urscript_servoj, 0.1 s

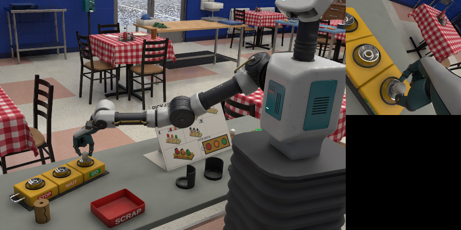R joints 46 25 38 4 -55 22, 593 -533 99, -5 3 -100, 79 -60 -6, 17, tips 12 23 124, 19 66 126, 7 45 69, -10 42 61, -22 41 56. Torso joints 450. Base. Camera 754 936 854, -32 -87 -37, -94 33 4
servoj([0.8006, 0.4311, 0.6664, 0.0776, -0.9604, 0.3877])
rq_move(209)
set_thumb([0.012, 0.023, 0.124])
set_index([0.019, 0.066, 0.126])
set_middle([0.007, 0.045, 0.069])
set_ring([-0.010, 0.042, 0.061])
set_little([-0.022, 0.041, 0.056])
set_torso([0.450])
set_base([0.000, 0.000, 0.0000])

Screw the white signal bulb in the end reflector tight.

servoj([0.8011, 0.4314, 0.6646, 0.0767, -0.9595, 0.3874])
rq_move(234)
set_thumb([-0.002, 0.031, 0.124])
set_index([0.032, 0.059, 0.126])
set_base([0.000, 0.000, -0.0002])
